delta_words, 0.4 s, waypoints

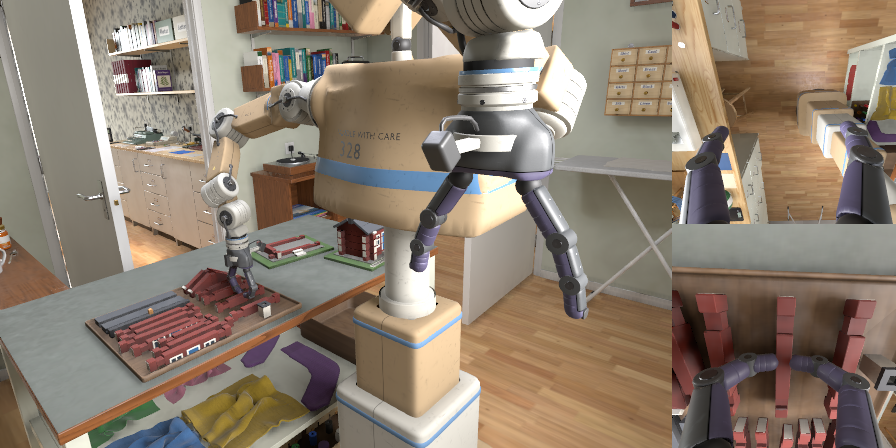R -281 556 1153, 0 100 0, 70 0 -71, 11, tips 0 -14 129, 0 13 130. L 127 176 382, 0 100 0, -71 0 71, 126, tips 0 75 146, 0 -74 147. Base. Camera 575, -2 30 95, 100 5 0

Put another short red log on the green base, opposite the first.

R right 1 up 13 away 3 tipaway 0 close 11t500512494i500482489 L up 1 B500500500
